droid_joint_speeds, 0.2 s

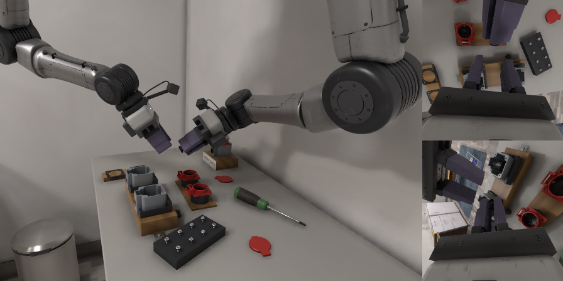R joints 3 24 -49 97 74 -70 -38, 229 -14 156, -41 71 -57, 78 -6 -63, 9. L joints 22 38 -97 119 -6 -52 43, 198 38 165, 29 -50 -82, -86 -50 0, 34. Torso joints 630. Base. Camera -353 -271 372, 91 30 -30, 33 -94 4

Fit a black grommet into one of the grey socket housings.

[0.00, 0.00, 0.00, 0.00, 0.00, 0.00, 0.00, 1.00, 0.01, -0.10, 0.02, -0.13, 0.04, 0.03, -0.01, 0.64, 0.000, 0.000, 0.000, 0.00]
